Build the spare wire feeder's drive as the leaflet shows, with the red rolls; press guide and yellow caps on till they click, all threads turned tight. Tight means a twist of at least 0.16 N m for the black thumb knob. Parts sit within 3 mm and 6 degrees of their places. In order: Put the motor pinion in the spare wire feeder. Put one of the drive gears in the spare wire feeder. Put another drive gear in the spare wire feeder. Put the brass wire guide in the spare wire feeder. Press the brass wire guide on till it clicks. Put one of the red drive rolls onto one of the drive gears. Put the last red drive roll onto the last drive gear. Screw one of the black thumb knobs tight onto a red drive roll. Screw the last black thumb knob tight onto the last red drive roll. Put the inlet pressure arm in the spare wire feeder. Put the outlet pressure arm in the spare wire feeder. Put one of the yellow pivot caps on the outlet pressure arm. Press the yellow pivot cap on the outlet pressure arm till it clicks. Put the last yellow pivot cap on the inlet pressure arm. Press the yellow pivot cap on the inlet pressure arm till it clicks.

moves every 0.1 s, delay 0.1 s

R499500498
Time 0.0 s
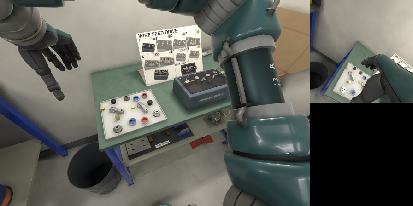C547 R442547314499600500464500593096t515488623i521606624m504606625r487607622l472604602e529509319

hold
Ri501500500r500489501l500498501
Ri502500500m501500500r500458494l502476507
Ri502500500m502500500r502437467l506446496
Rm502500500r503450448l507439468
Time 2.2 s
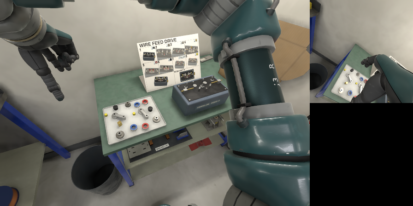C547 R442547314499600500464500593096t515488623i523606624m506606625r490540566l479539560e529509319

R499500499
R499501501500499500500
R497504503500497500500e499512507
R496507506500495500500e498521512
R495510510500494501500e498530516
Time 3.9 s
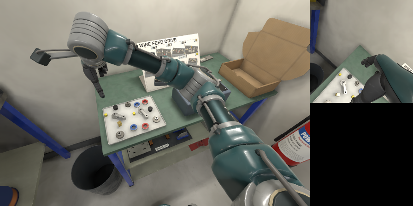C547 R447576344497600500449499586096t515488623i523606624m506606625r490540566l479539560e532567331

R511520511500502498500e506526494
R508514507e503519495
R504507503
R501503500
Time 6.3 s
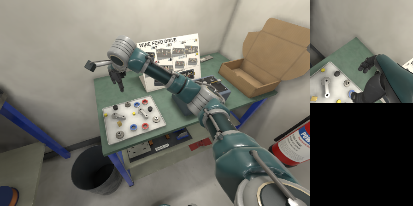C547 R457598369500600499446501584053t515512624i524578626m506582625r490540566l479539560e542583327

R504551514501497500500t500503500i500497500m500495500e511519491
R504550514501497500500t500502500m500497500e509517491
R503547513500498501500i500497500l500500499e506516491
R502539509500498501500t500508499i499495499m500496499r500500498l500500498
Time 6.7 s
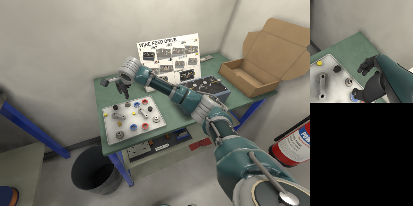C547 R458618375500600500443500582041t515519624i524574626m506574625r490540566l479539560e546591323

R501530505t500501500i500499500m500499500r500500499l500500499
R500516501i500502500r500500501l500500501
Rr500500501l500500501
Rt500499500m500501500
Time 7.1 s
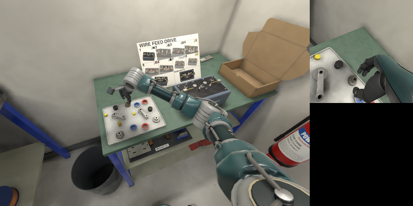C547 R459629377500600500442500581037t515521624i524572625m506572625r490540566l479539559e547596320

R500499499
hold
hold
R497510505
R495521510
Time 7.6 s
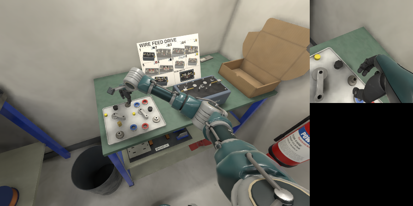C547 R459629378500600500442500581038t515520624i524573625m506573625r490540566l479539560e547596320

R495528509
R497524504
R499514500
R500505499
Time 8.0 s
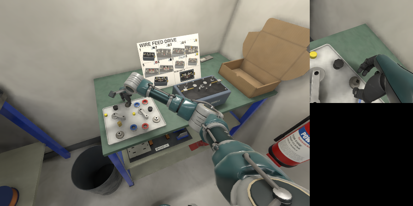C547 R458638381500600500442500581038t515520624i524573625m506573625r490540566l479539560e544599319

hold
hold
Rt500505500i500495500m500495500
hold
Rt500505500i500495500m500495500
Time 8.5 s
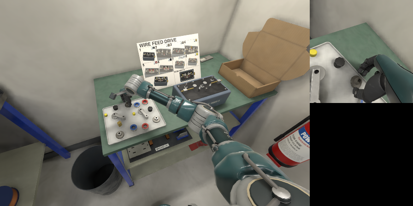C547 R458640381500600500442500581036t515521624i524572625m506572625r490540566l479539560e544599319

Rt500504500i500495500m500495500
Rt500504500i500495500m500495500
Rt500504500i500495500m500495500
Rt500504500i500495500m500495500
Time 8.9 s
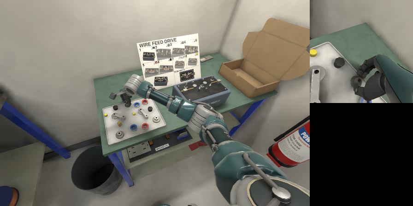C547 R458640381500600500442500581023t515527624i524565625m506565625r490540566l479539560e544599319

Rt500504500i500495500m500495500
Rt500504500i500495500m500495500
Rt500502500i500494500m500495500
Rt500499500i500499500m500495500
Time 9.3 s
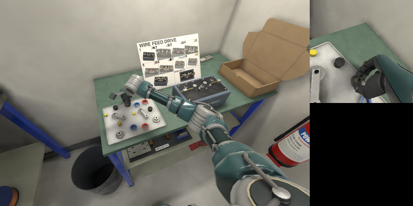C547 R458640381500600500442500581014t515531625i524560626m506559625r490540566l479539560e544599319

Rt500504499i499497499m500499499
Rt501510497i499496498m500499498r500500499l500500499
Rt501513497i499495498m500498498r500500497l501500497
Rt501511497
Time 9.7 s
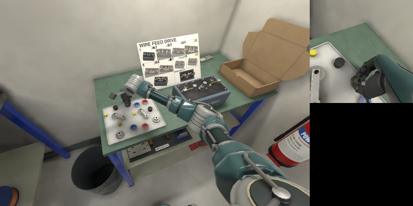C547 R458640381500600500442500581012t515531625i524558626m506557625r490540566l478539559e544599319

Ri499494498m500496498r500500497l501501497
Rr500500497l501501497
Rr500500497
Rm500496499r500500497l500500498
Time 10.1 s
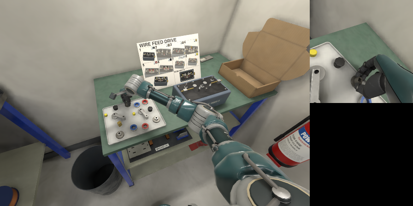C547 R458640381500600500442500581011t515532624i524559626m506557625r490540562l479540555e544599319

R500497498
R504488499r500501497l500500498
R510477499
R523467500501502500500
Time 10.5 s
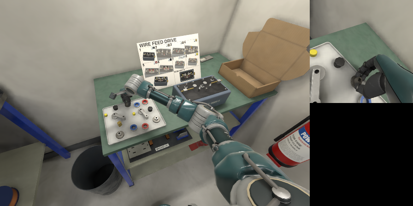C547 R458639381500600500442500581011t515532624i524559626m506557625r491540559l479540553e545599319

R535465499500503499500t502510497r499501498l500501499
R544465500500504499500t502511497i498493498m500495498e536484501
R546467500500504500500t502512496m499494497r499501499e538483498
R548469500500504500500t502513496i498492497r500502499l500501499
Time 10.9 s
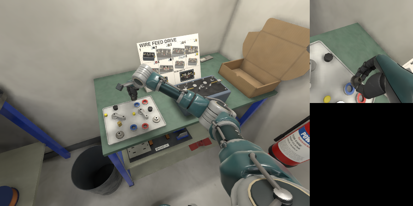C547 R471625381500600501445499583011t515533624i524559626m506557625r490542556l479541552e555594320

R548469499499504500500
R548470499499504499500
R548469500500504499500
R549471500500504500500
